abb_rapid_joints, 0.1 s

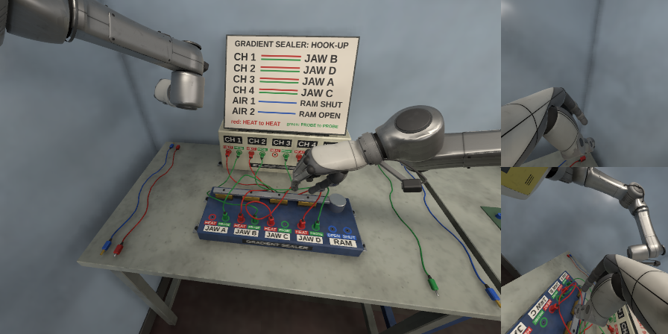R joints 93 84 -108 126 -26 22 92, 471 -137 220, 19 29 -94, -2 96 29, 14, tips 15 29 134, 16 73 135, 7 47 80, -11 43 71. L joints 119 43 -125 84 -123 67 -17, 816 225 296, 75 -4 -66, -28 -93 -25, 15, tips 15 -29 134, 17 -72 136, 7 -47 80, -11 -44 71. Torso joints 737. Base. Head 0 41. Camera 137 -10 584, 75 0 -66, 0 -100 -1
T_ROB_R: MoveAbsJ [92.9,83.8,-107.8,125.8,-26.2,21.7,91.8], vmax, fine, tool0;
T_ROB_R: g_MoveTo 14.1;
T_ROB_R: Set_thumb [15.1,29.3,133.8];
T_ROB_R: Set_index [16.1,72.5,135.3];
T_ROB_R: Set_middle [6.7,46.6,80.3];
T_ROB_R: Set_ring [-10.9,43.3,71.0];
T_ROB_L: MoveAbsJ [118.6,42.7,-124.9,83.7,-123.4,67.0,-17.5], vmax, fine, tool0;
T_ROB_L: g_MoveTo 14.7;
T_ROB_L: Set_thumb [15.0,-28.7,134.0];
T_ROB_L: Set_index [16.7,-72.3,135.7];
T_ROB_L: Set_middle [7.0,-47.0,80.4];
T_ROB_L: Set_ring [-10.7,-43.5,71.0];
Set_torso [737.3];
Set_base [0.0,0.0,0.0];
Set_head [-0.1,41.3];

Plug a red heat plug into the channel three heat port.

T_ROB_R: MoveAbsJ [93.0,83.9,-107.8,125.8,-26.2,21.8,91.8], vmax, fine, tool0;
T_ROB_R: g_MoveTo 14.0;
T_ROB_R: Set_thumb [14.6,28.5,133.8];
T_ROB_R: Set_index [15.7,72.1,135.1];
T_ROB_R: Set_middle [6.3,47.2,79.7];
T_ROB_R: Set_ring [-10.9,43.5,70.8];
T_ROB_L: g_MoveTo 14.0;
T_ROB_L: Set_thumb [15.1,-28.9,133.4];
T_ROB_L: Set_index [16.6,-72.0,135.7];
T_ROB_L: Set_middle [6.9,-47.1,80.6];
T_ROB_L: Set_ring [-10.7,-43.5,71.1];
Set_base [16.4,44.7,-1.8];
